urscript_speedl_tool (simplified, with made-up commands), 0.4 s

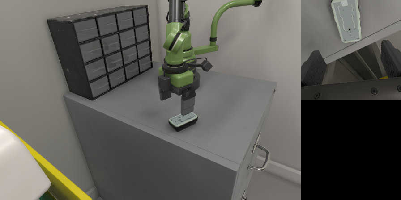R 51 302 498, 0 100 0, 52 0 -85, 94. Camera 404, -4 50 86, 100 8 0

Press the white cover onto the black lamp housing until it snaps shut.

halt
